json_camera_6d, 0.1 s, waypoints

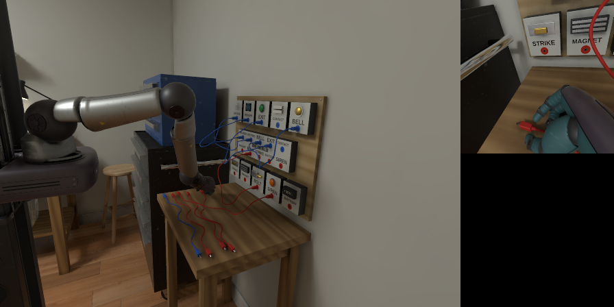R -137 171 1107, -36 52 77, 88 -8 46, 10, tips 15 29 124, 16 65 125, 7 43 74, -10 40 66, -21 39 59. Base. Camera 456, 4 -97 -23
{"arm": {"position": [-0.137, 0.171, 1.107], "rotation": [-0.306, -0.848, 0.432, 0.882, -0.082, 0.463], "gripper": 0.010, "thumb": [0.015, 0.029, 0.124], "index": [0.016, 0.065, 0.125], "middle": [0.007, 0.043, 0.074], "ring": [-0.010, 0.040, 0.066], "little": [-0.021, 0.039, 0.059]}, "base": [0.000, 0.000, 0.000]}

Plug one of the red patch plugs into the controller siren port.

{"arm": {"position": [-0.137, 0.172, 1.122], "rotation": [-0.302, -0.847, 0.437, 0.885, -0.079, 0.459], "gripper": 0.011, "thumb": [0.015, 0.028, 0.124], "index": [0.015, 0.065, 0.125], "middle": [0.007, 0.043, 0.074], "ring": [-0.010, 0.040, 0.066], "little": [-0.021, 0.039, 0.059]}, "base": [0.000, 0.000, 0.000]}
